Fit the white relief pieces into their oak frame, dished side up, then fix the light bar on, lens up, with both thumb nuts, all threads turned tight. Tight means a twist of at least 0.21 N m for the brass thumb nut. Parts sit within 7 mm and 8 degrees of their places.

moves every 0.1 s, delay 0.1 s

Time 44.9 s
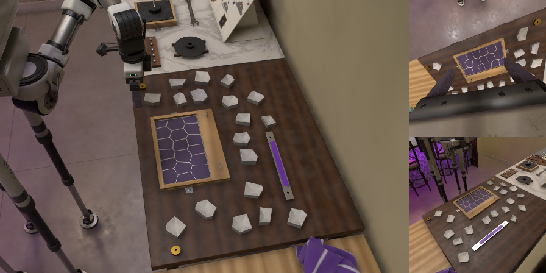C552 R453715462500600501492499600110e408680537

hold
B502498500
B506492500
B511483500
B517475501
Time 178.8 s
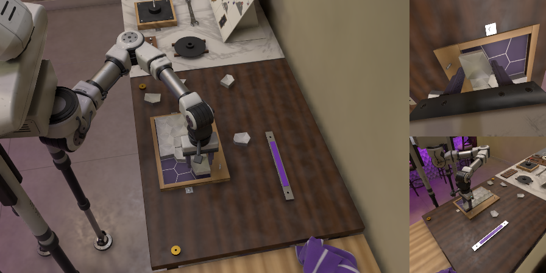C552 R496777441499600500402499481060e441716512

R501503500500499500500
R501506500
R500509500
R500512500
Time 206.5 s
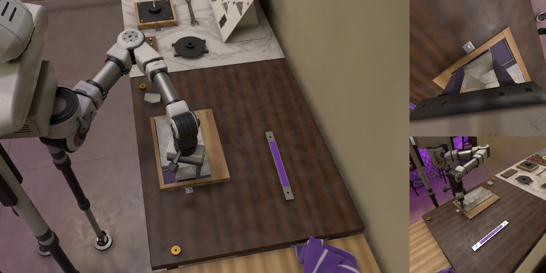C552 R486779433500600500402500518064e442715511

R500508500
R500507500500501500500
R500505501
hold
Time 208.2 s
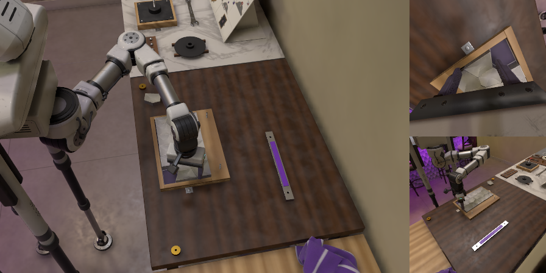C552 R487779433501600500402500519076e442715511

R500475500
R500478500
R500485500
R500492500
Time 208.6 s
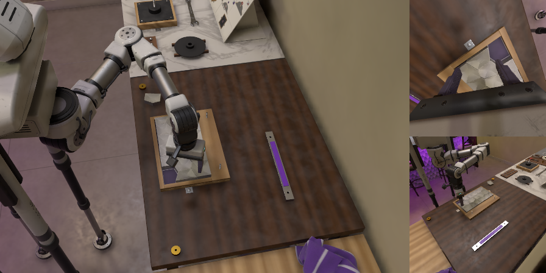C552 R486771433501600500402501519076e441711511

hold
hold
hold
B499498505
B496494518
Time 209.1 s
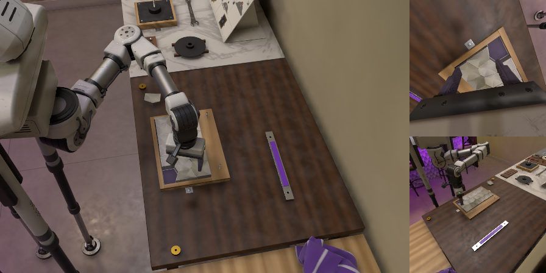C552 R486770434500600500402500519076e440710511

B493487536
B490481552
B489478560
B489479559
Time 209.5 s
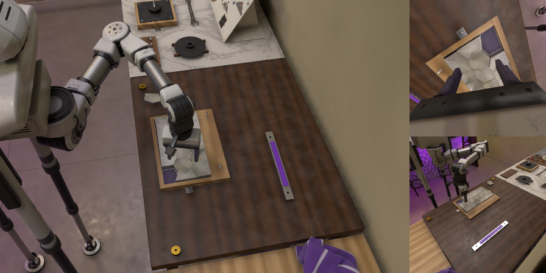C552 R481770445500600500400500506076e426710516

B491482550
B494487535
B497494516
hold
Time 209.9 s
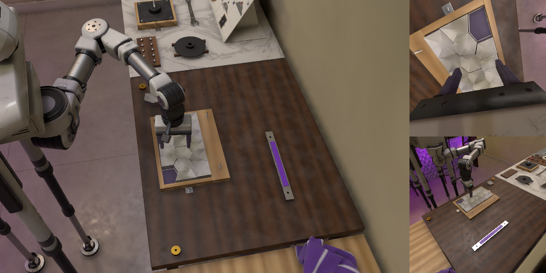C552 R476770454500600500400500495076e413710519

hold
hold
hold
hold
R499500503
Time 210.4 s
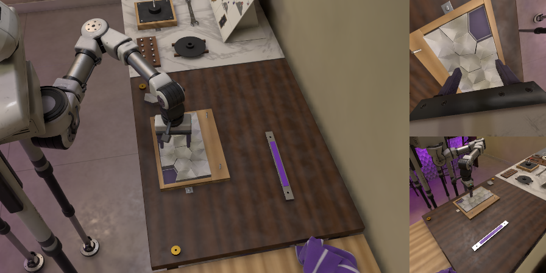C552 R476770454500600500400500496076e413710519

R497500508
R492500520500501500500
R487500533
R483502547500501500500
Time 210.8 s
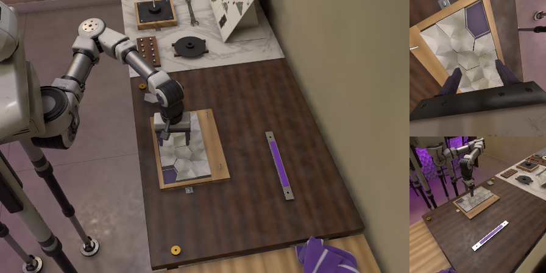C552 R474770460500600500400500496076e405711521

R480504555500502500500
R478507559
R477509560501502500500
R477510560501502499500
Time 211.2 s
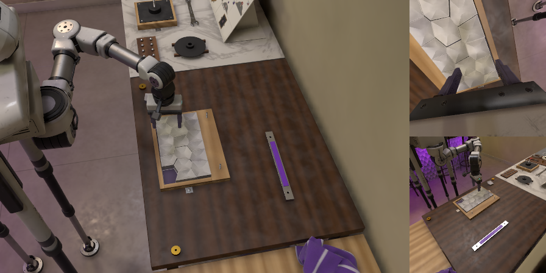C552 R465772483500600500400500498076e381715521

R477509561
R477509561501501500500
R478509559501502500500
R481507551
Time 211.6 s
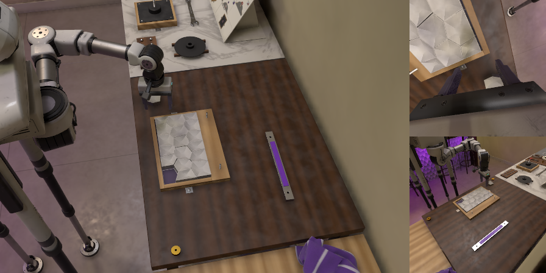C552 R455776508501600500400501501076e364718517

R484506542501501500500
R490504527
R495503514
hold
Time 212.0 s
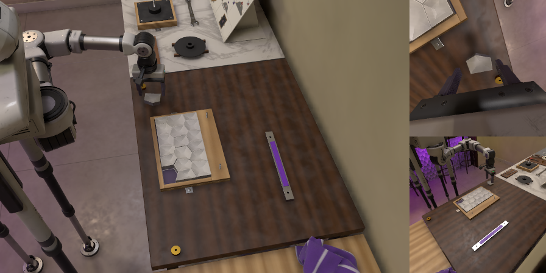C552 R450778523501600501400501502076e359719515

R500501501
hold
hold
R500500500500501500500
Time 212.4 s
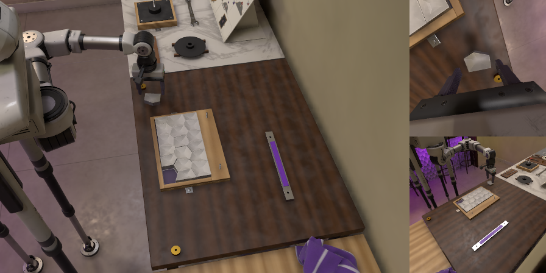C552 R449779523501600501400501502076e359719515

hold
hold
R500503499
R500508499
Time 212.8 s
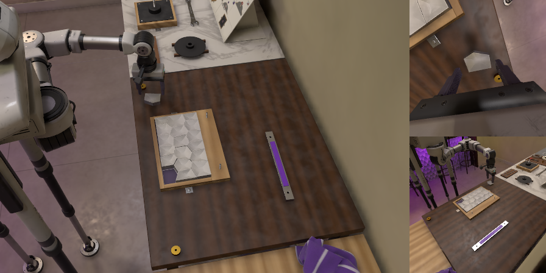C552 R449779523501600501400501503076e359719515

R500512499
R500514500e500511501
R501513500
R501510500
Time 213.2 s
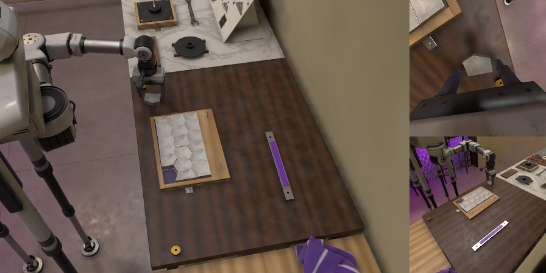C552 R450784523501600501400501503076e359723515

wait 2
R500500500
hold
R500500500500500500460
R500500500500500500460
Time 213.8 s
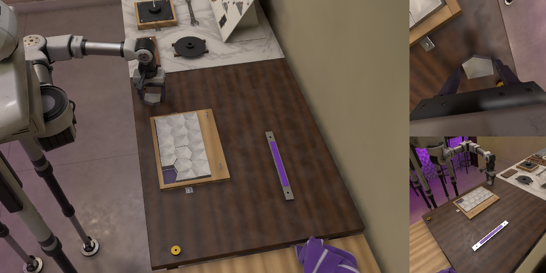C552 R450785523501600501400501503076e359723515

R500500500500500500460
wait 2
R500500500500500500460
R500500500500500500460
R500500500500500500490
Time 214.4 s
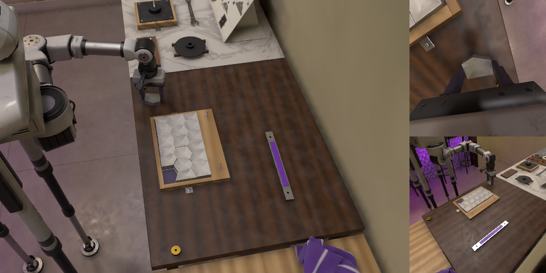C552 R450786523501600501400501503060e359723515

R500499500500500500490
R500493500500500500490
R500486499
R500479496500497500500
R502474490500494500500
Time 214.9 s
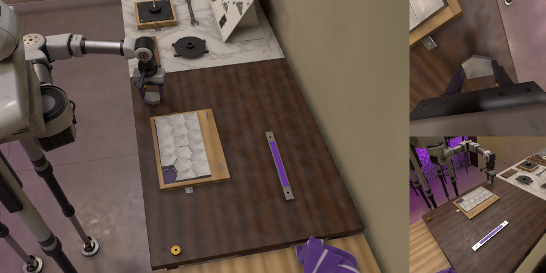C552 R450782523501600501400501503060e359721515

R506477476500486500500
R510484461499477500500
R513492447499470501500
R515497440499465501500
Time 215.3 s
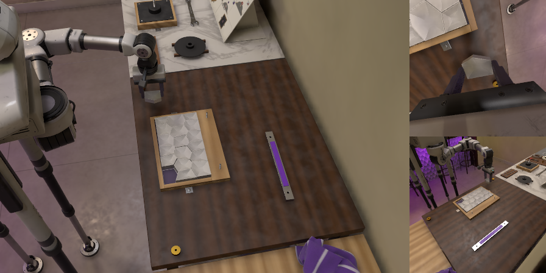C552 R453774511501600501402501478060e363715517

R516500436499463500500
R515500436499462499500
R515500435499462500500e545492508
R516500435499461500500e553492507
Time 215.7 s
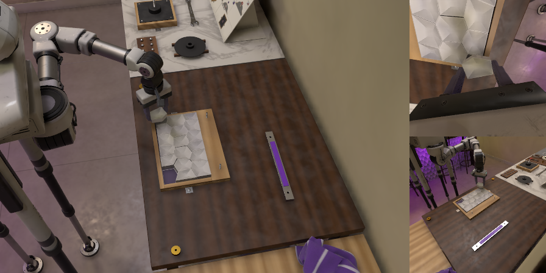C552 R459773485501600502426502432060e379711520

R517500436499461500500e559491504
R516500436500462500500e566488499
R515501437500462500500
R515502438500463499500
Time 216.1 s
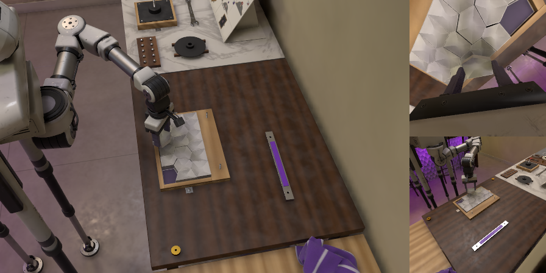C552 R466773458500600502472502404060e406706520

R514505446500467499500
R511507455499473500500
R507507472499482500500
R504506485499491500500
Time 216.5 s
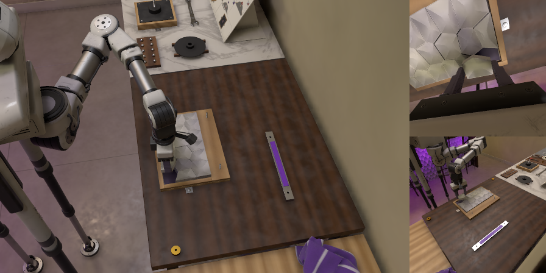C552 R471776437500600502514502401060e428703513

hold
R501502499500499500500
hold
hold
